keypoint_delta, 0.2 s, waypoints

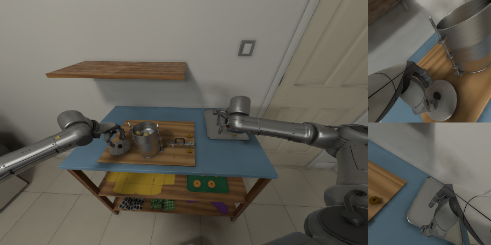R 198 454 535, -9 100 2, 12 -1 99, 34, tips 13 16 134, 16 85 136, 7 47 80, -10 44 71. L -359 489 458, 1 100 0, -37 1 -93, 41, tips 14 -22 134, 26 -79 135, 7 -80 135, -11 -44 72. Base. Head -14 38. Camera 554, 0 62 79, 100 0 0

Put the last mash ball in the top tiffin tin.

R554520520512500499517500498t500500500i500500500m500500500r500500500 L500500500t500500500i500500500m501500500r500500500 B500500500
